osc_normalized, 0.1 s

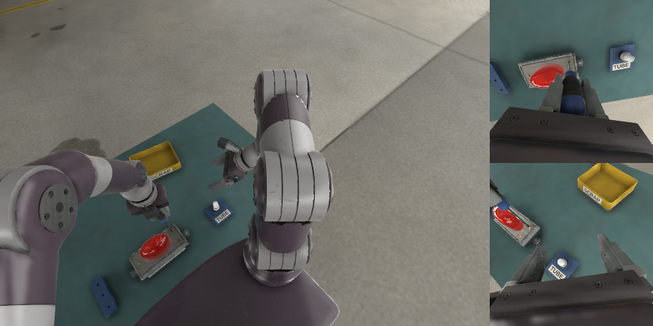R 385 -257 179, 51 52 -68, 72 -69 1, 85. L 377 -51 192, 2 -4 -100, -36 -93 3, 30. Base. Camera -4 -50 857, 43 -38 -82, -66 -75 0

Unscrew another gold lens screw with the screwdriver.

[0.000, 0.000, 0.000, 0.000, 0.000, 0.000, -0.81, 0.000, 0.000, 0.000, 0.000, 0.000, 0.000, 0.56, 0.000, 0.000, 0.000]
